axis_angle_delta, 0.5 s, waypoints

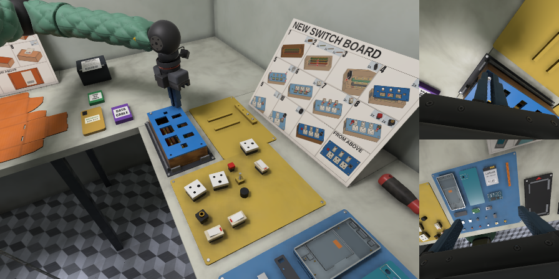R 703 -313 234, 0 0 -100, 0 -100 0, 110. L 618 412 60, 0 0 -100, 39 -92 0, 8. Base. Camera 459 -242 489, 28 69 -67, 90 -42 -6

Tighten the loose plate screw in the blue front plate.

right position: 0.0 0.0 0.0
left position: 0.0 0.0 0.0; rotation: 0.00 0.00 -1.00 50.7; gripper: 0.0
base: 0.0 0.0 0.0
